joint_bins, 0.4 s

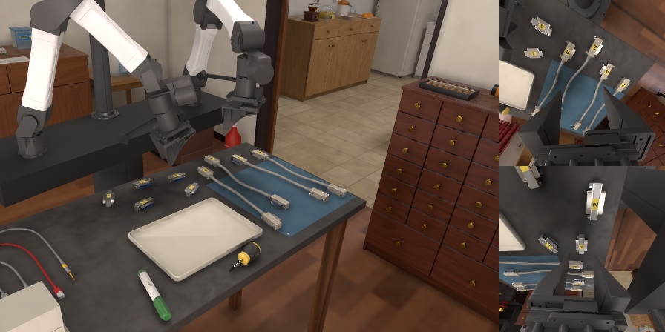R joints 45 16 118 28 80 -27, 300 -49 77, 9 33 -94, -96 28 0, 44. L joints 24 27 82 70 90 49, 382 120 166, 2 -1 -100, -42 91 -1, 75. Camera 1087 -762 617, -51 73 -46, 79 60 8

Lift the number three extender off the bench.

135 151 127 106 126 123 150 128 128 128 128 128 128 255
